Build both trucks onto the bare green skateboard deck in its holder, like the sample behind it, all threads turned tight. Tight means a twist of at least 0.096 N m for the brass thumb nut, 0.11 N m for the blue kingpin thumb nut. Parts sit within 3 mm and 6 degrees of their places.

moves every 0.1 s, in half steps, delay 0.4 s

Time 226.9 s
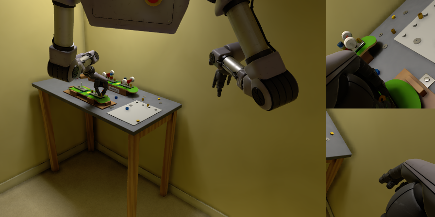C525 R570588496500600500509500600096t515488623i526605624m505606625r484606622l460602603e577548391 L419628553499600500423499437006t516464624i521443625m505443625r489460563l473462557e408565461

L500498500498530500500r500499498l500499498
Lt500489496i500506498m500505498r500499498l500499498
Lt500491497i500505498m500504498
Lr500499499l500499499
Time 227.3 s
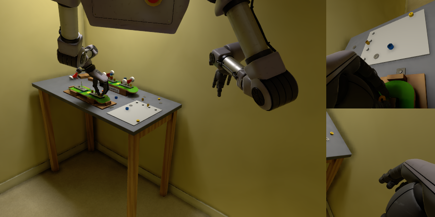C525 R571588496500600500509500600096t515488623i526605624m505606625r484606622l460602603e577548391 L419627553500600501402500518005t515464624i521444625m505443625r488459559l473462554e411554488

Lr500499499
hold
L502500502
hold
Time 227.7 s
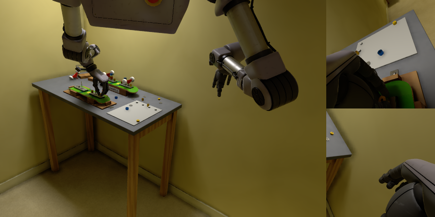C525 R570588496500600500509500600096t515488623i526605624m505606625r484606622l460602603e577548391 L418627553500600500403500524006t515464624i521444625m505443625r488457556l472460551e412553489

hold
hold
Lt501493498i500504499m500503499
L500498502500492500500t500498500i500501500m500501500
L500500502500454500500t500501500i500499500m500499500
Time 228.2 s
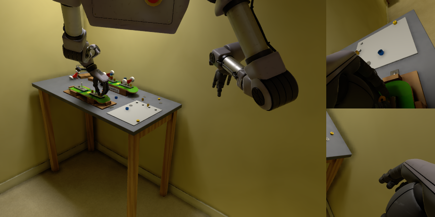C525 R570588496500600500509500600096t515488623i526605624m505606625r484606622l460602603e577548391 L419627553500600500403500524006t515464624i521444625m505443625r488457556l472460551e412553489

L500500502500414500500
L500500500502392500500t500501500m500499500
L502500500502386500500t500501500i500499500m500499500
L502500500502384500500t500502500i500498500m500498500
L502498500502386498500
L502500500502384498500
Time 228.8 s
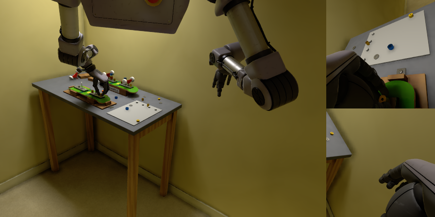C525 R570588496500600500509500600096t515488623i526605624m505606625r484606622l460602603e577548391 L419627553499600499400499494009t515466624i521442625m505442625r488457556l472460551e409558480

L502500500502392500500i500498500m500499500r500502504l500501504
L504500501502430500500m500499500r500503506l501502505
L502500500502472502500m500499500r500503507l501502505
Li500499500r500501506l500501504
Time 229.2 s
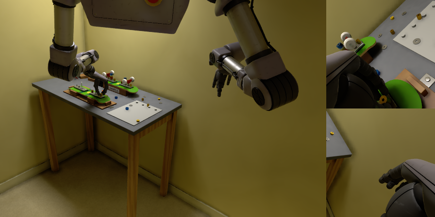C525 R570588496500600500509500600096t515488623i526605624m505606625r484606622l460602603e577548391 L419627554499600499435499424013t515468624i522440625m505440625r488457556l472460551e410566458

Lm500499500
Ll500500502
L500500500r500500501
Lt500497500i500504500m500503500r500500501
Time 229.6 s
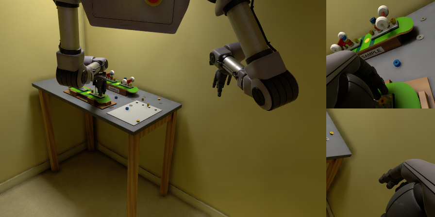C525 R570588496500600500509500600096t515488623i526605624m505606625r484606622l460602603e577548391 L419627554500600500482500402014t515468624i522438625m505439625r489460563l473462557e420568451

Lt500496500i500505500m500504500
L500502500498502500500t500496500i499505500m500505500
Lt500501500i499506500m500505500
L498502500500526500500t501499500i500501500m500501500
L498502498500568500500t501492498i500503499m500502499r500500499l500500499
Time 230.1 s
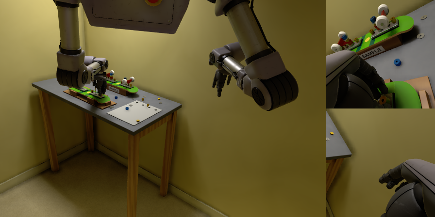C525 R570588496500600500509500600096t515488623i526605624m505606625r484606622l460602603e577548391 L419627554500600500481500402014t515467624i522439625m505439625r489460566l473462559e421568451

L496502497500600500500t501485495i500505497m500504497r500500497l500500497
L496500501500616500500t501484495i499508497m500506497
L498498502500618500500t500486495m500506497r500500497l500500498
L498498502500618498500r500500497l500500498
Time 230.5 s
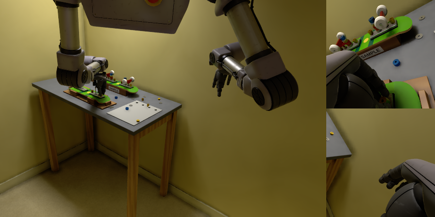C525 R571588496500600500509500600096t515488623i526605624m505606625r484606622l460602603e577548391 L419627554500600500470500405009t515466625i521443626m505442626r489460566l473462559e416568453

L497498504498616498500r500500497l500500498
L497498504498618498500r500500497l500500498
L502498502498590498500
L502496502498548500500r500499497l500499498
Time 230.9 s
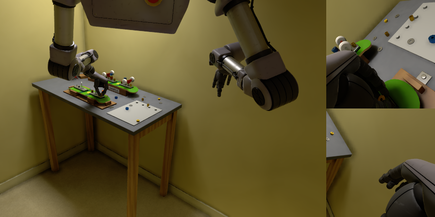C525 R570588496500600500509500600096t515488623i526605624m505606625r484606622l460602603e577548391 L419628553498600500416499445005t516463624i521444625m505442625r489460563l473462556e408564464

L502498502500516500500
hold
Lt499489496i500505498r500499499l500499499
L504498503t498490497m500505498
